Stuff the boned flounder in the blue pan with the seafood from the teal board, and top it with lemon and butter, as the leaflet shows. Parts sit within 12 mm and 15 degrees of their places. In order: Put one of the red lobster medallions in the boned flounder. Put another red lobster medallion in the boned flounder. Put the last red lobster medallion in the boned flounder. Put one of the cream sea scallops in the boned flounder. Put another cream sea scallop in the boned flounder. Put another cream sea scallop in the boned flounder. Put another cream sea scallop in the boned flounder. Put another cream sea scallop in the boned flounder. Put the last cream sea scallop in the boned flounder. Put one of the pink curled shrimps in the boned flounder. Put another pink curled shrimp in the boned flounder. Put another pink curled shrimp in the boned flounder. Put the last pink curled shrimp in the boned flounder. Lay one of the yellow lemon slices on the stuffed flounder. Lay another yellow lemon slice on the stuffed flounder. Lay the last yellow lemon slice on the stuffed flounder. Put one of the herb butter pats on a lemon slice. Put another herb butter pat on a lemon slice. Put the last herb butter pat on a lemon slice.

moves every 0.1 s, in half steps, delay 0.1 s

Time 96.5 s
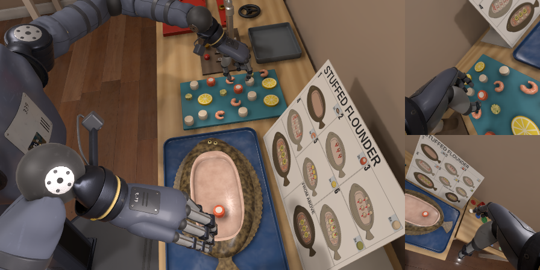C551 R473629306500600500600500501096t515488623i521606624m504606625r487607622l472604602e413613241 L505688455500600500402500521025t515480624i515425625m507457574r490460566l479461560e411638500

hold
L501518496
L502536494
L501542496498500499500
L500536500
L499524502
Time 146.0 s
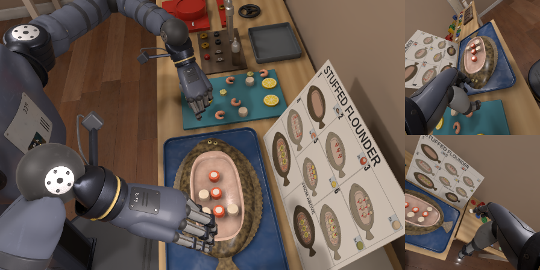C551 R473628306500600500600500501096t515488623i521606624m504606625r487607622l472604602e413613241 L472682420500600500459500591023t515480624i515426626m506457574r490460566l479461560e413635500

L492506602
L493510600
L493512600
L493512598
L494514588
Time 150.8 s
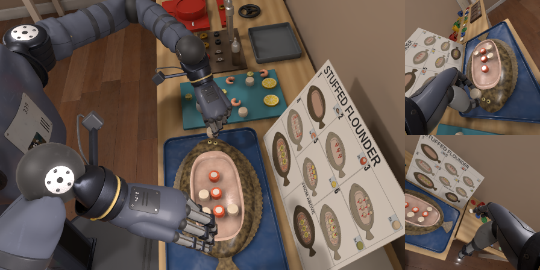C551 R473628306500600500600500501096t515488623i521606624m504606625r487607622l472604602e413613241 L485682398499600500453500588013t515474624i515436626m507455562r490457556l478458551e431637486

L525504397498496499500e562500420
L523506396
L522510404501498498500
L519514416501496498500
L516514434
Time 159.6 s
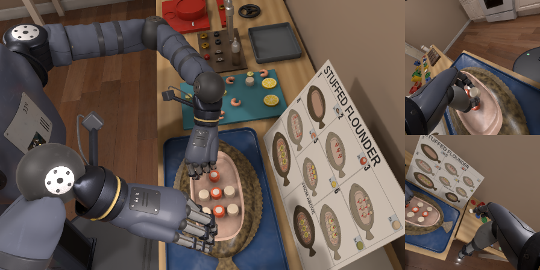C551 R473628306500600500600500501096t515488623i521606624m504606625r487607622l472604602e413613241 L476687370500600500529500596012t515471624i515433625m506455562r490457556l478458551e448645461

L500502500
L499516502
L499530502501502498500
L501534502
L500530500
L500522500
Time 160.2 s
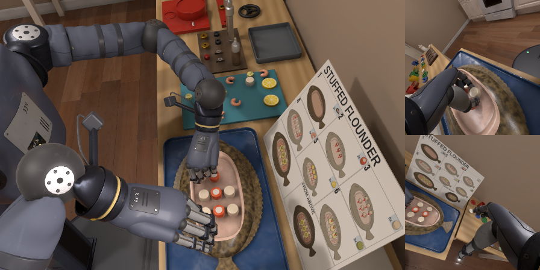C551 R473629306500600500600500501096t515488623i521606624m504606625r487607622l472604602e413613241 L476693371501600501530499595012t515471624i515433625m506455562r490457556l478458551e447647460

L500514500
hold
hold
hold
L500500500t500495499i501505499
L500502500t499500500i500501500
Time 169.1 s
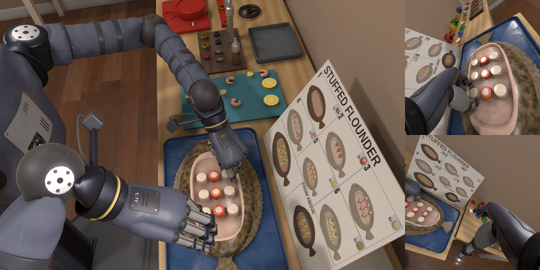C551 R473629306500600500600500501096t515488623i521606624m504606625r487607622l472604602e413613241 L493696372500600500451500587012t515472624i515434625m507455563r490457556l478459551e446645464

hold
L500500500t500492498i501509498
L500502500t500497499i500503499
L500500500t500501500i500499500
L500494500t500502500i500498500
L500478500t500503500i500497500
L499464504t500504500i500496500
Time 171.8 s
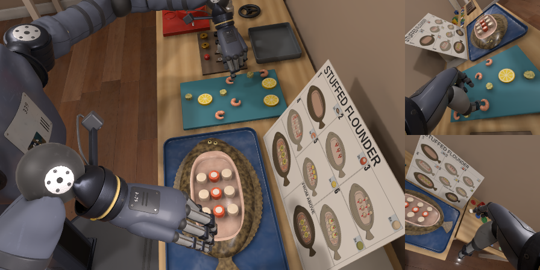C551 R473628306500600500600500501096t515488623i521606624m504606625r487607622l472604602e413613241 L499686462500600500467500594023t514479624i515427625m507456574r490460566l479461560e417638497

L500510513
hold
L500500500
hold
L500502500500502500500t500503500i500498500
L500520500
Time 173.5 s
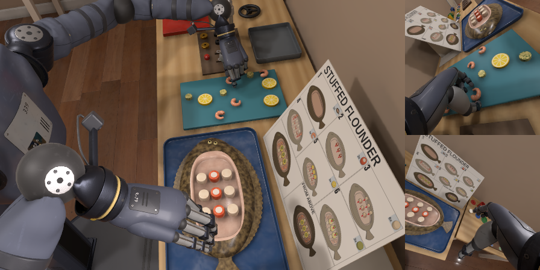C551 R473628306500600500600500501096t515488623i521606624m504606625r487607622l472604602e413613241 L500699466500600500468500595025t515481624i515426625m507456574r490460566l479461560e418643495

Lt500497500i500505500
Lt500497500i500505500
Lt500500501i500502500
Lt500496499i501505498m500500499r500500499l500500499
Lt501491498i502509498m500500497r500500497l500500497
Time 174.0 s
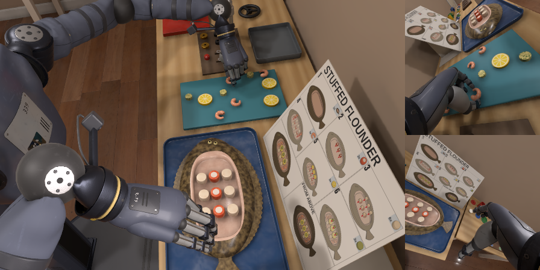C551 R473628306500600500600500501096t515488623i521606624m504606625r487607622l472604602e413613241 L500699466500600500468500595019t515477624i515431626m507456574r490460566l479461560e418643495

L500496500t501489497i502510497l501500497
L500486500t501488498i501510498m500500497r500500497
L498470493500506500500m500500497r500500497l501499497
L495456482500516500500m500500497r500500497e509480498
L491454462500524500500t501490498m500500497r500500497l500500498
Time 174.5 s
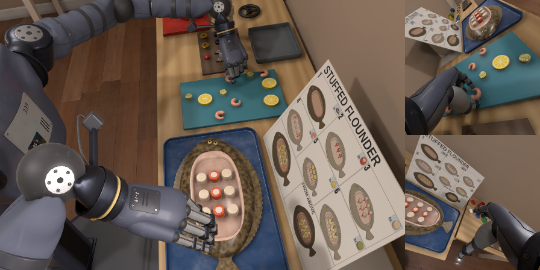C551 R473628306500600500600500501096t515488623i521606624m504606625r487607622l472604602e413613241 L500696466500600500470500595017t515475624i515432625m507456570r490460562l479461556e418642496

L485458439500530500500m500500497r500500497l500500498
L480468421500534500500
L479474410499534502500m500500497r500499498l500499498
L476480405499534502500
L476484405500534500500m500500497l500499499e533500474
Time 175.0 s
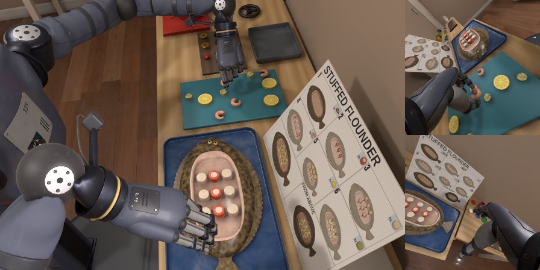C551 R473628306500600500600500501096t515488623i521606624m504606625r487607622l472604602e413613241 L495686448500600500497500600017t515475624i515432625m507456566r491460558l479460552e423639493

L476488405500534500500m500499498r499499499l500499499e536496471
L475492403498534501500e540502464
L475496403498534501500e542508458
L475498403500534500500r500498499e543504454
L474500405500534500500
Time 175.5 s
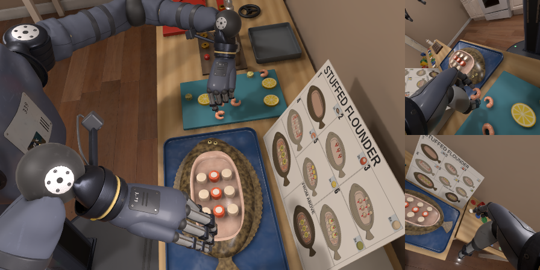C551 R473628306500600500600500501096t515488623i521606624m504606625r487607622l472604602e413613241 L490683424500600500527500596017t515475624i515432625m507455563r490459557l478459551e433640484

L474500405500534500500
L476504405499534502500
L477506403498534501500
L477510410498534499500e537504432
L480514421500534500500
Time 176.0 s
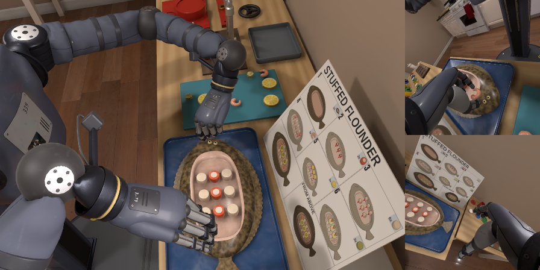C551 R473628306500600500600500501096t515488623i521606624m504606625r487607622l472604602e413613241 L482684395499600500559501581017t515475624i515432625m507455563r490457556l478459551e445642467

L484514441500528500500
L488518463500520500500
L495514482498510499500
hold
L500500500
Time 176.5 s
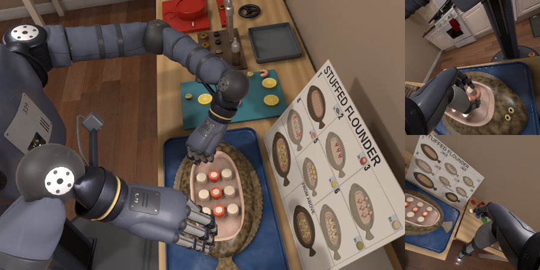C551 R473629306500600500600500501096t515488623i521606624m504606625r487607622l472604602e413613241 L479688380499600500576501565017t515475624i515432625m507455563r490457556l478459551e451644454

hold
hold
L500516500502502499500
L498532499
L498536499
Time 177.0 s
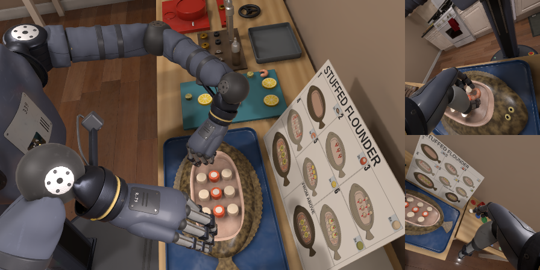C551 R473628306500600500600500501096t515488623i521606624m504606625r487607622l472604602e413613241 L479690380500600500576500565017t515475624i515432625m507455563r490457556l478459551e451644454

L500532500
L500522500
L500512500
L500506500
hold
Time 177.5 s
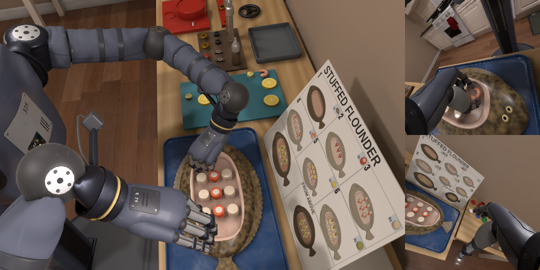C551 R473629306500600500600500501096t515488623i521606624m504606625r487607622l472604602e413613241 L479696380500600500576500565017t515475624i515432625m507455563r490457556l478459551e450648453

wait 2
Lt501495499i501505499
L500502500t500501500i500501500
L500500500t500502500i500498500
L498496499t500502500i500497500
L499486502t500502500i500497500
L499478502500496500500
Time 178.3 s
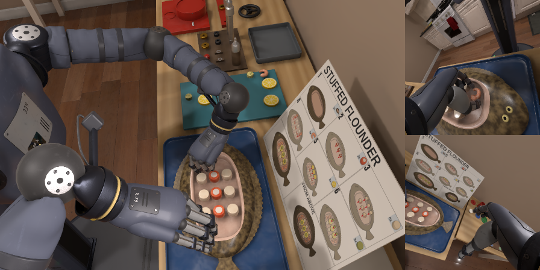C551 R473629306500600500600500501096t515488623i521606624m504606625r487607622l472604602e413613241 L479696380500600500576500565021t515478624i515430625m507455563r490457556l478459551e450648453

L501470504500484500500m500501505r500502503l501502502e499482518
L503464509500468500500t500501500i500499500m500502507r500502506l500502505e494480534
L510462524500456500500i500499500m500502507r500502506l500501504e485482550
L514468536500448500500m499500506r500500502l500500503
L518474545500446500500r500500502
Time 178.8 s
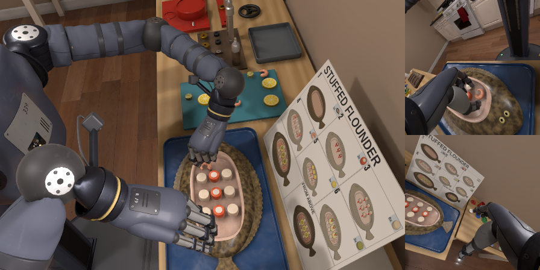C551 R473629306500600500600500501096t515488623i521606624m504606625r487607622l472604602e413613241 L480688383500600501561499580022t515479624i515427625m507457569r490460561l478461555e448644460

L519480549500446500500m500499503r500500502l500500502
L520486550500446500500r500501503
L520490550498446499500m500500501r500500502l500500502
L520492550498446499500r500500502e460486555
L520494550500446500500l501500502
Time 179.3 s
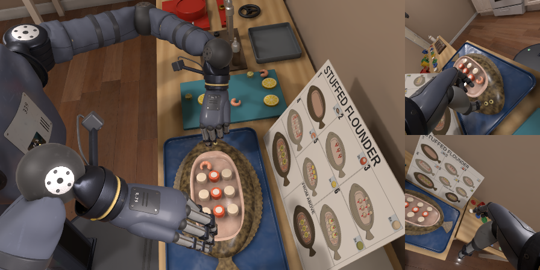C551 R473629306500600500600500501096t515488623i521606624m504606625r487607622l472604602e413613241 L485683396500600501513499599023t515480624i515427625m506456574r490460565l478461558e439642477

L520496552500446500500
L520496552500446500500
L520498552500446500500
L520500550500446500500
L520502550500446500500
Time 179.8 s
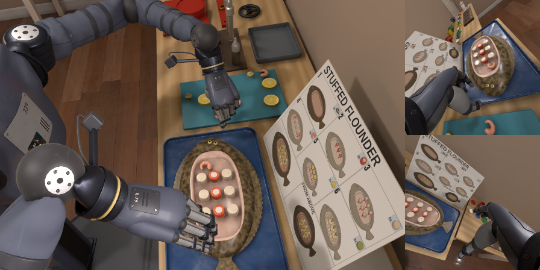C551 R473628306500600500600500501096t515488623i521606624m504606625r487607622l472604602e413613241 L491682410499600500462500592023t515480624i515427625m506457574r490460566l479461559e428638489

L520502552500446500500
L520504552500446500500e472486523
L520506550500446500500
L520504550500446500500
L520508552500446500500
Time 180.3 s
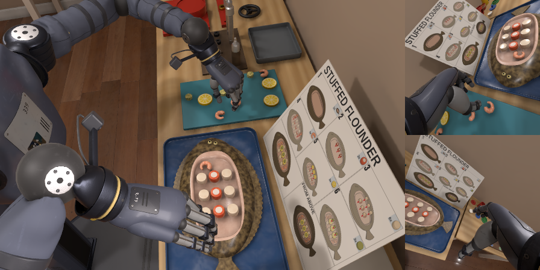C551 R473628306500600500600500501096t515488623i521606624m504606625r487607622l472604602e413613241 L496683424499600499421500561023t515480624i515427625m506457574r490460566l479461559e420636495

L520510550500446500500
L521512548500446500500
L518514543502446501500
L512516535502448501500
L508516521500460500500
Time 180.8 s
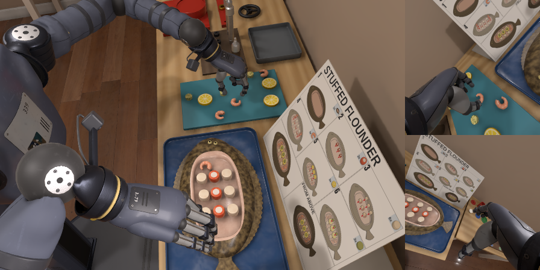C551 R473628306500600500600500501096t515488623i521606624m504606625r487607622l472604602e413613241 L502686438499600499401499514023t515480624i515427625m506457574r490460566l479461559e418637496

L505512510501474498500
L501508504
hold
L500500500
hold
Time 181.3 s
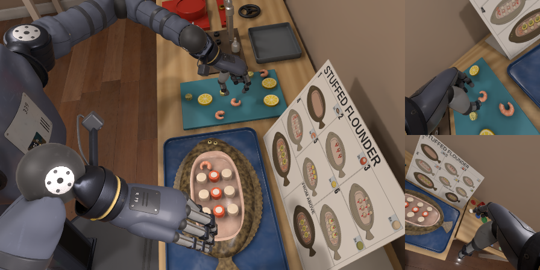C551 R473628306500600500600500501096t515488623i521606624m504606625r487607622l472604602e413613241 L503689441500600499400500493023t515480624i515427625m506457574r490460566l479461559e419638496

L501502498t500503500i500497500
L501520498
L501538498501500502500t500502500e506506495
L502540501
L502534501
L498526499
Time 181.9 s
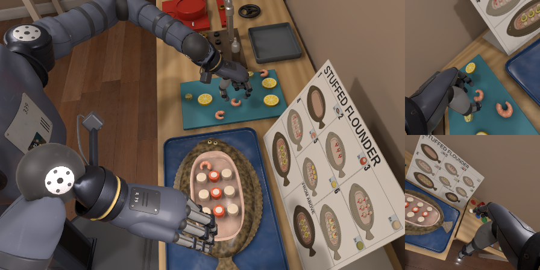C551 R473629306500600500600500501096t515488623i521606624m504606625r487607622l472604602e413613241 L503696441499600500400499493027t515482624i515424625m506457574r490460566l479461559e420640495

L498518499
L500508500
hold
hold
Lt500495500i500504500
Li500505500
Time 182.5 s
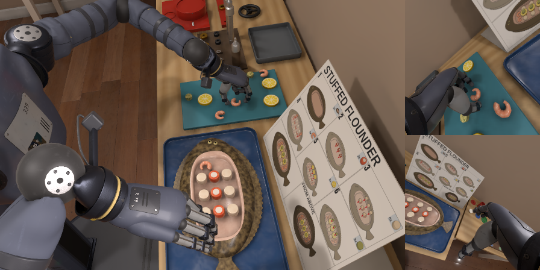C551 R473628306500600500600500501096t515488623i521606624m504606625r487607622l472604602e413613241 L503699441499600500400499493027t515482624i515424625m506457574r490460566l479461559e420641494

Lt500495500i500505500
Lt500496500i500505500
Lt500496500i500505500
Lt500500499i500501500
Lt500496499i500505499m500500499r500500499l500500499
Lt501491498i501509498m500500497r500500497l500500497
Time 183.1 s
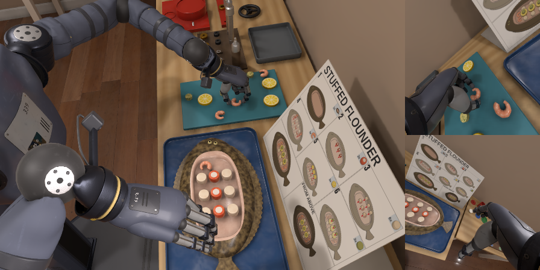C551 R473628306500600500600500501096t515488623i521606624m504606625r487607622l472604602e413613241 L503699441499600500400499493019t515476624i515430626m506457574r490460566l479461559e420641494

L500498500t501489498i501511497
L500490500m500500497r500500497l501500497
L499478498t501489498i501511498m500500497r500500497
L498464487500494500500i501510498m500500497r500500497l501499498
L497454470501490498500m500500497r500500497l500500498
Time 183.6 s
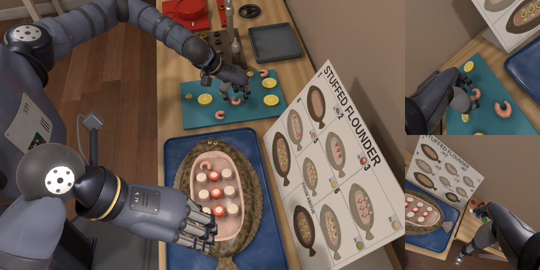C551 R473629306500600500600500501096t515488623i521606624m504606625r487607622l472604602e413613241 L503697441499600500400499493017t515475624i515432625m506456570r490460562l479460556e420641494

L494456442501486498500
L493464420500484500500m500500497r500499497l500500498
L491472405499484502500e562500446
L491478399500484500500m500500497l500499498e568498433
L489484397502484501500e566504426
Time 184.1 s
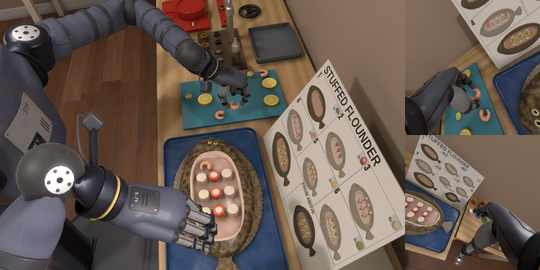C551 R473628306500600500600500501096t515488623i521606624m504606625r487607622l472604602e413613241 L501687424500600499402500480016t515475624i515431625m506456565r491459557l479460552e431640486

L489488397502484501500m500499498r499499499l500499499e565504415
L490490395500484500500
L488492394500484500500
L489494397500482500500m500499500r500498499l500499500
L489496397500482500500
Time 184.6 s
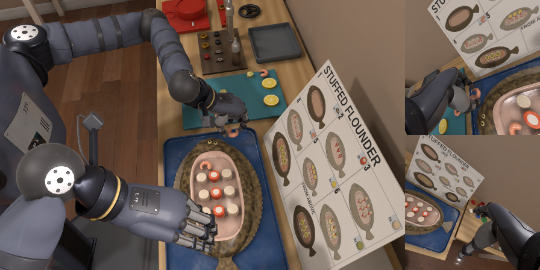C551 R473629306500600500600500501096t515488623i521606624m504606625r487607622l472604602e413613241 L499683395500600500406500465017t515475624i515431625m506455563r490459556l478459551e448642462

L487498396500484500500e532496393
L488500394500484500500e528472394
L490502395500484500500e523452390
L489504397501484498500e513450387
L489504398501484498500e501470385
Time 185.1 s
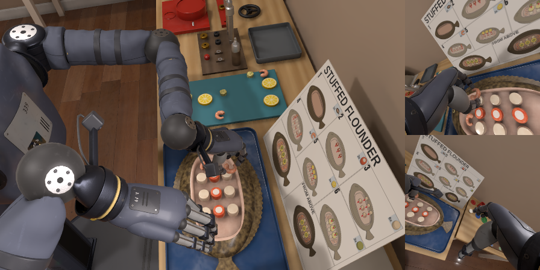C551 R473628306500600500600500501096t515488623i521606624m504606625r487607622l472604602e413613241 L496683366500600500413500450017t515475624i515431625m506455563r490457556l478458551e457637432

L488506400498484499500e490494388
L490512409498484499500e481504396
L491514424500484500500
L495516448500488500500
L497516470498494499500
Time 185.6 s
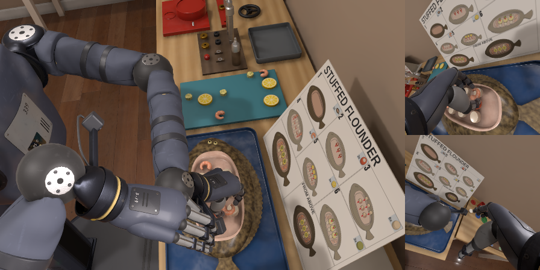C551 R473629306500600500600500501096t515488623i521606624m504606625r487607622l472604602e413613241 L494686340500600501422500437017t515475624i515431625m506455563r490457556l478458551e454634402

L500510487
L501502498
L500498500501500498500
hold
L498502499500500500500
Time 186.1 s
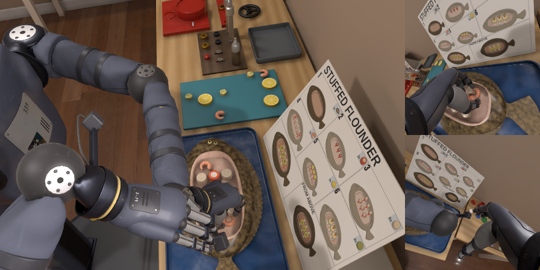C551 R473628306500600500600500501096t515488623i521606624m504606625r487607622l472604602e413613241 L493688336500600500424500435017t515475624i515431625m506455563r490457556l478458551e452635397

L499516502
L499530502
L500534500
L500532500
L500522500
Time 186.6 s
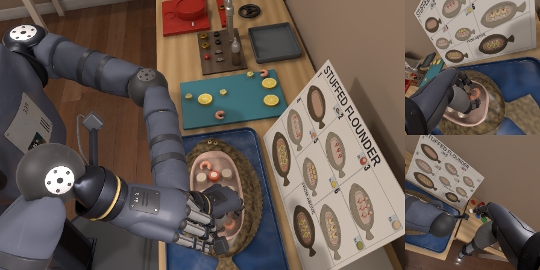C551 R473629306500600500600500501096t515488623i521606624m504606625r487607622l472604602e413613241 L493693336500600500424500435017t515475624i515431625m506455563r490457556l478458551e451638397

L500514500
hold
Lt500489497
hold
hold
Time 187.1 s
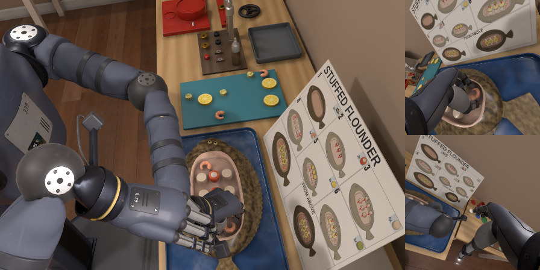C551 R473629306500600500600500501096t515488623i521606624m504606625r487607622l472604602e413613241 L493697336500600500424500435017t515475624i515431625m506455563r490457556l478458551e451640396

L499500502t501495499i501506499
L499502502t501500500i500501500
L500500500t501501500i500498500
L500494500t500502500i500497500
L500476500t500503500i500497500
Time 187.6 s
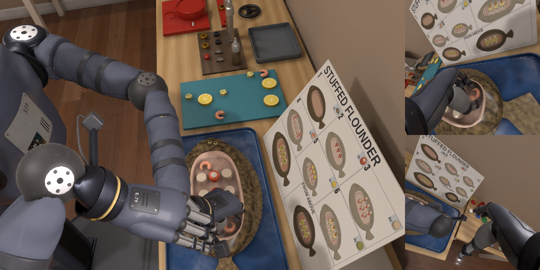C551 R473629306500600500600500501096t515488623i521606624m504606625r487607622l472604602e413613241 L493697336500600500424500435020t515477624i515430626m506455563r490457556l478458551e451641397

L500462506
L499454531m500501504r500501502l500501501
L497454558m500501506r500502506l501502505e525474564
L497462585m500500506r500501504l500501503e528466586
L498474604m500500506r500503504l501501505e526462602
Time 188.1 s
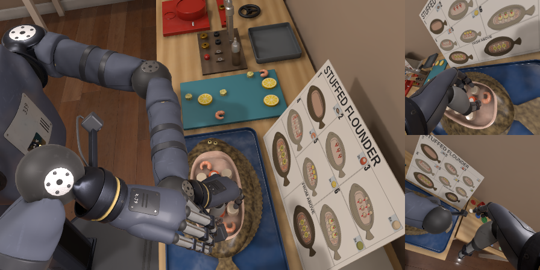C551 R473628306500600500600500501096t515488623i521606624m504606625r487607622l472604602e413613241 L493687342501600500424501435023t515479624i515427626m506456566r490458558l478459553e454636404

L498482610m500501505r500502504e518448612
Re504506501 L498488612m500500502l501501503e508438607
L496492611m500500502l500501502e499454608
L496496611r500500502e489476605
Re498500499 L496502611l500500501e481490605
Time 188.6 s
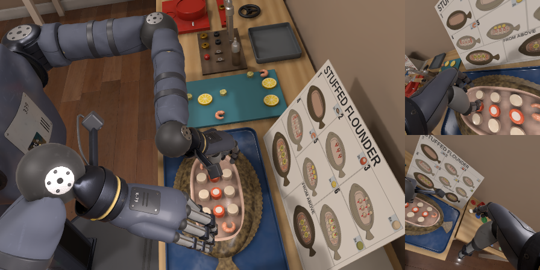C551 R473628306500600500600500501096t515488623i521606624m504606625r487607622l472604602e413613241 L492682372501600500424501435023t515479624i515427626m506456573r490461564l479461558e458623434

L498502612r500499501e475492603
L500500613r500499501
L496506611501500502500
L496510610
L497514608e448498591
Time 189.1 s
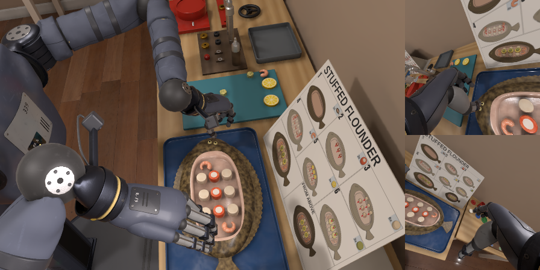C551 R473629306500600500600500501096t515488623i521606624m504606625r487607622l472604602e413613241 L491683403500600500424500435023t515479624i515427626m506456574r490460566l479461559e450621463

L498516596
L497516579
L498516556
L498518533
L500512515500500500500
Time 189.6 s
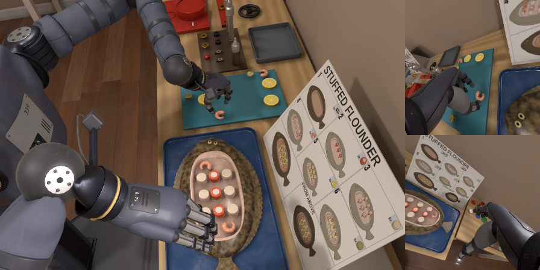C551 R473628306500600500600500501096t515488623i521606624m504606625r487607622l472604602e413614241 L490687425500600500424500435023t515479624i515427626m506456574r490460566l479461559e437623481

hold
hold
hold
L500520500t500503501i500497500
L502538501500502500500
